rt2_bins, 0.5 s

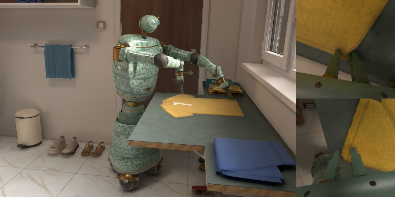R 413 82 817, 23 -6 -97, 50 -85 17, 20. L 763 160 818, 55 14 -83, -49 85 -18, 21. Base. Camera 1457 -1607 1289, -61 75 -26, 78 63 1

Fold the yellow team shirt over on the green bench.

0 129 126 129 118 123 128 220 129 126 128 118 122 129 220 128 128 128
